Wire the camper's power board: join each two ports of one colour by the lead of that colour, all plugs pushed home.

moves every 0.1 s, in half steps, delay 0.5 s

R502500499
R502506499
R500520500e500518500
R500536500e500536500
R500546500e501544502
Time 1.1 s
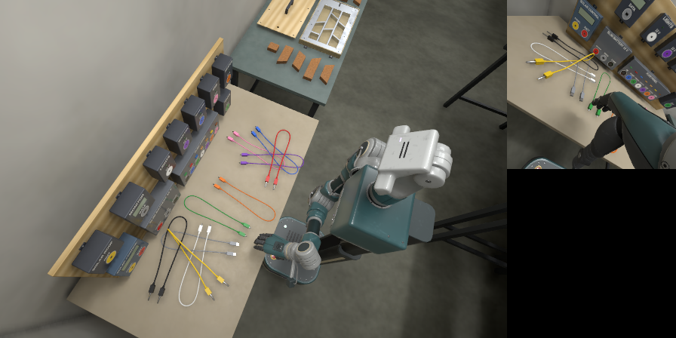C566 R539769274501600499409501541096t515488623i521606624m504606625r487607622l472604602e597761328

R502548499e504542503
R502544499e503542501
R502538499e500542500
R502528499e494540497
R502514499e494524497
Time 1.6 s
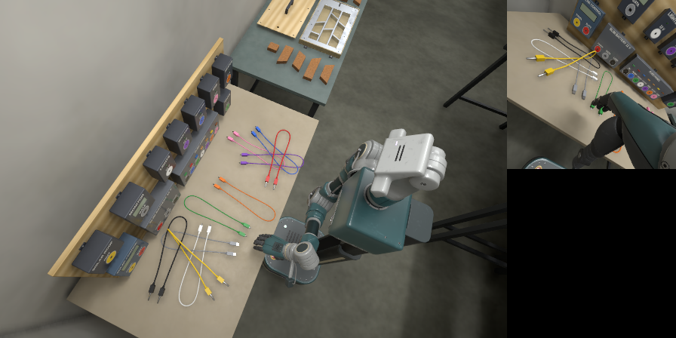C566 R539775274501600499409501541096t515488623i521606624m504606625r487607622l472604602e597765329

hold
hold
hold
hold
R500500500
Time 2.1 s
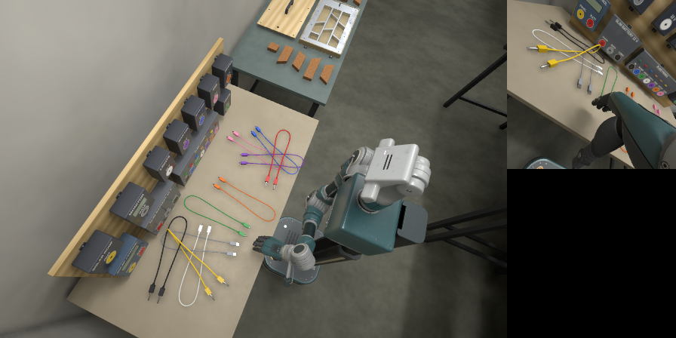C566 R539785274501600499409501541096t515488623i521606624m504606625r487607622l472604602e597777329

Ri499500500m500493500r500499500
Ri497500500m500467494r500480501l501492504
Ri495500500m501445473r501448487l503463506
Ri495500500m502449457r502438457l507439486
Rm502473461r502459447l506447460
Rm501492478r502486461l505474456
Rm500497492r501499487l501496474
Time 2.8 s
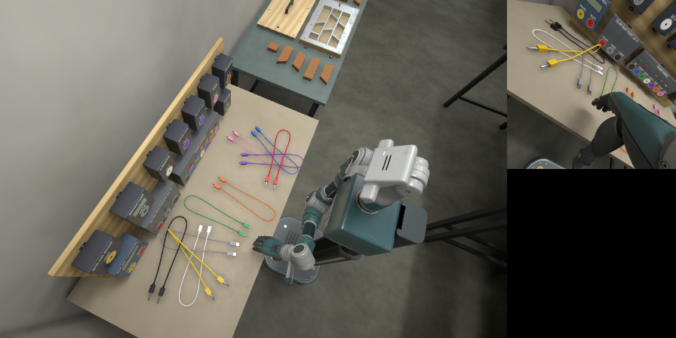C566 R539785274501600499409501541096t515488623i521606624m504601625r487605622l472604602e596777328

Rm500499495r500500498l500500491
Rr500500498
Rl500500498
R500500500501500502500r500500498l500500498
R494498501501502506500
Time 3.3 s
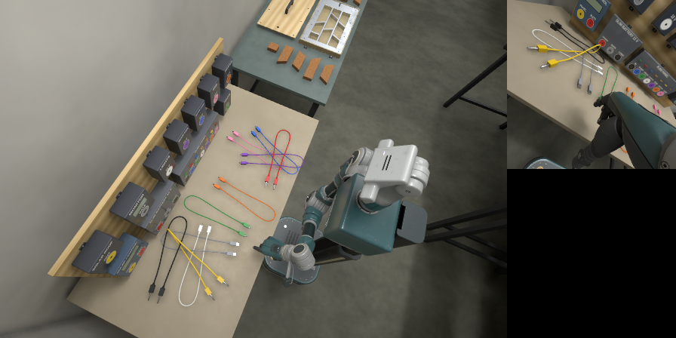C566 R539785274501600499409501541072t515488623i515605624m506544579r490540569l479538567e596777328

R485496501502506512500r500500499l500500498
R479492502500508518500e487498509
R471488502501508524500l500501499e480496513
R465484503502510530500e475494518
R461478503502512538500e472494519
R456472503498510544500e469492523
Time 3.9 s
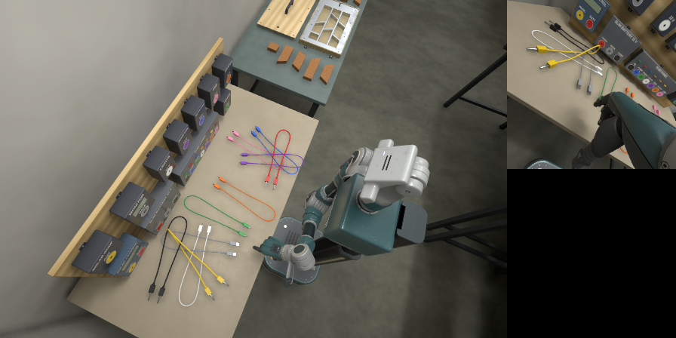C566 R538785274499600500409499541072t515488623i515605624m506543575r490540567l479538561e596777329

R454464502498508551500e466490525
R452456498497506558500e459488526
R453448493495502564500e456484528
R458442488494496566500e453480531
R466436482493488572500e451476535
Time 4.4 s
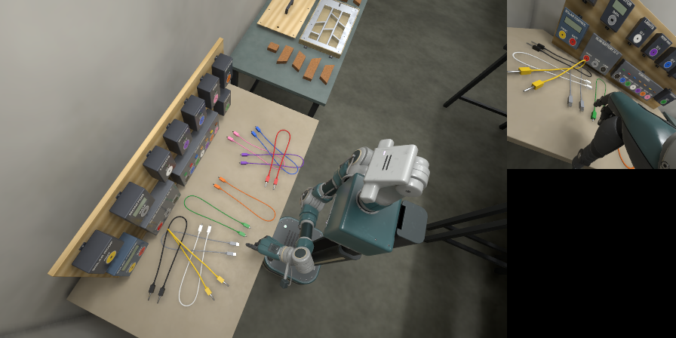C566 R529781275474596502416476549072t515488623i515605624m506543575r490540566l478539560e590776332

R476432476493480576500e449472536
R489432470494470578500e448468539
R504438460494458578500e445462541
R520448453496448574500e445456541
R533466451501438565500e446452540
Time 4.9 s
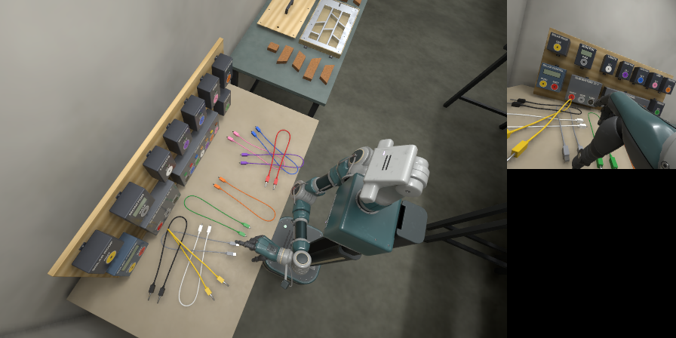C566 R514767274427569501442438554072t515488623i515605624m506543575r490540566l478539560e579772340

R537484451500430547500e452452537
R532500454497428524500e457456530
R527510456497428506500e460456523
R523518463497428495500
R523524470501428486500
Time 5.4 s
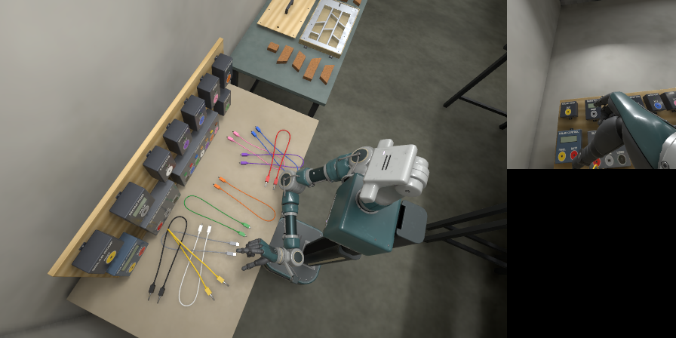C566 R510749266404510474478415548072t515488623i515605624m506543575r490540566l478539560e565763350

R520528478505430479500
R520522491509434482500
R527490508505438504500
R538450525497444533500e464430521
R551432536493448551500e470432520
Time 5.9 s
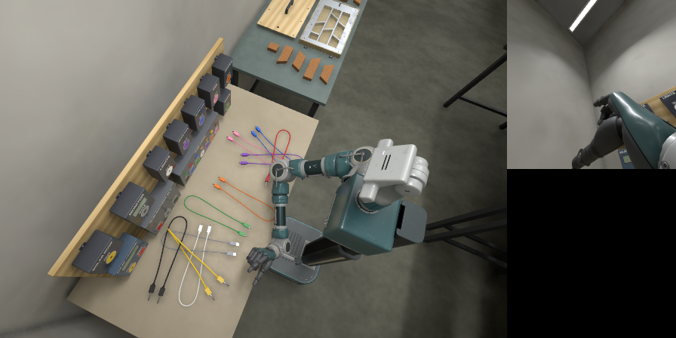C566 R521747250445484418473411536072t515488623i515605624m506543575r490540566l478539560e554751357

R562442544493448556500e473432517
R566460549498446556500e475432513
R565478554506442554500e480432513
R560494561511440551500e483430511
R553510569519440549500e485432506
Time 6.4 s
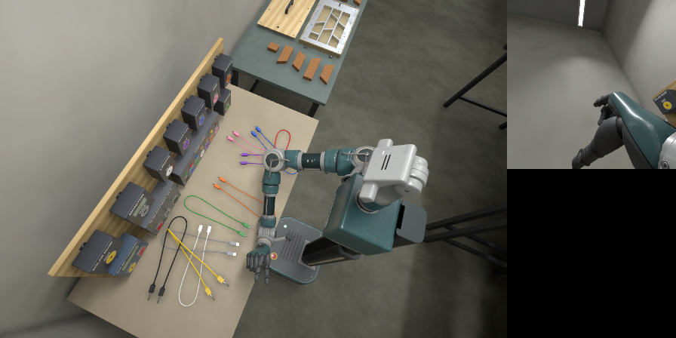C566 R530746250501488401460409510072t515488623i515605624m506543575r490540566l478539560e544735363

R540520576525442548500e488436502
R527526581531444545500e492434506
R514530586537448544500e493438504
R500530590540452542500
R488526592544456540500e498442501
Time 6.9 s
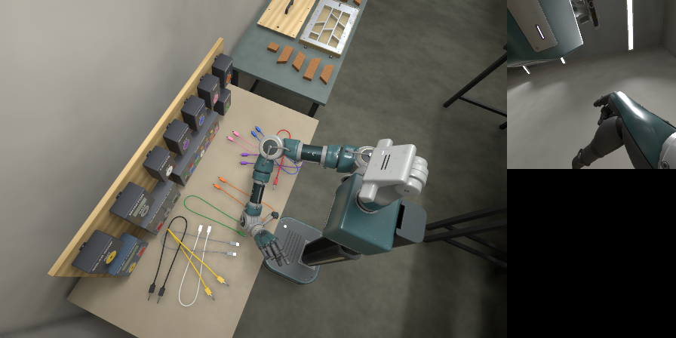C566 R547738263548501412502400500072t515488623i515605624m506543575r490540566l478539560e538716367

R476522592547460538500e502450504
R466516590547464538500e501452497
R460508587548468536500e503446494
R457498581547474534500e504452495
R454492576545478533500e505456497
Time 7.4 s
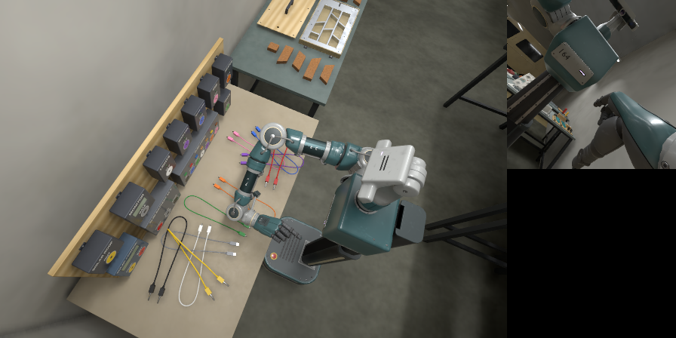C566 R555748289574552457551415484072t515488623i515605624m506543575r490540566l478539560e536698369

R453486570542480532500e504462495
R456482562540484529500e506464494
R459478555536488526500e506466494
R463476549533490523500e505474497
R468476542529492521500e505478497
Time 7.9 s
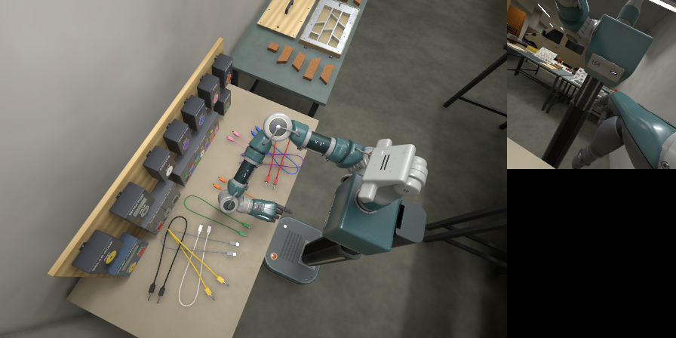C566 R544753316555583509581448473072t515488623i515605624m506543575r490540566l478539560e537684369

R472478533524494519500e504480495
R477480526520494517500e504482495
R483484520515496512500e503488496
R489488513511498508500e501494497
R494492506
